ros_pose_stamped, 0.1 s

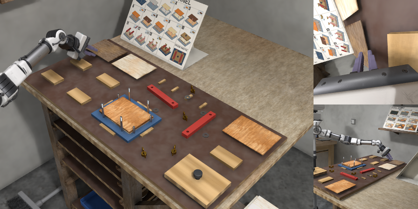R 1071 96 925, 71 -31 -63, -58 25 -78, 13. Base. Camera -219 -718 1837, 72 28 -63, 36 -93 0
pose: {position: {x: 1.0707, y: 0.0957, z: 0.9252}, orientation: {x: -0.496, y: 0.755, z: -0.358, w: 0.236}}
gripper: {position: 0.0134}
base: {forward: 0.0000, left: 0.0000, turn_left: 0.000}

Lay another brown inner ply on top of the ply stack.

pose: {position: {x: 1.0767, y: 0.0927, z: 0.9150}, orientation: {x: -0.497, y: 0.754, z: -0.358, w: 0.237}}
base: {forward: 0.0000, left: -0.0001, turn_left: 0.000}
